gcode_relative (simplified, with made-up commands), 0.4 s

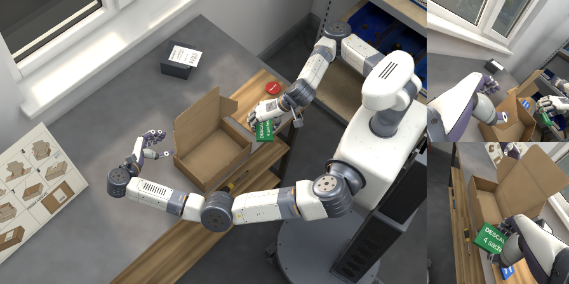R 402 7 911, 0 -1 -100, 80 59 0, 53, tips 16 14 124, 21 82 125, 4 82 125, -13 82 121, -27 77 109. L 619 289 985, -51 -79 -34, -84 54 0, 55, tips 15 -12 125, 21 -82 126, 4 -82 126, -12 -83 122, -27 -85 109. Base. Camera 8 929 2538, 27 -41 -87, -82 -57 1

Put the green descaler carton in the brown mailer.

T1 G91 G1 X32.1 Y59.4 Z-0.7 A0.1 B-0.1 C15.9 S38.4
T2 G91 G1 X0.0 Y0.0 Z0.0 A0.0 B0.0 C0.0 S55.4
